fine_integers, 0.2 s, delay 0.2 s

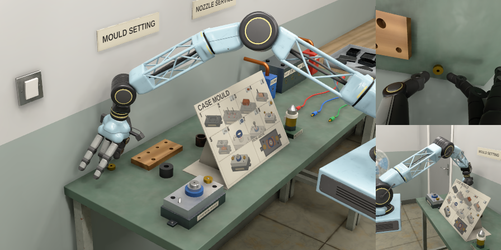R 822 503 49, 22 7 -97, -32 95 -1, 39, tips 0 -32 176, 30 124 157, 0 30 178, -30 124 157. Base. Camera -577 1439 1023, 66 -61 -45, -67 -74 2
82170,50298,4885,-4764,28773,435,3924,0,-3245,17575,3034,12445,15702,0,3010,17813,-3034,12444,15719,0,0,0

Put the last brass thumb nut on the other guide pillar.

82193,50210,4473,-4775,28758,493,3962,0,-3288,17585,3034,12437,15711,0,3043,17821,-3034,12480,15742,7,0,0
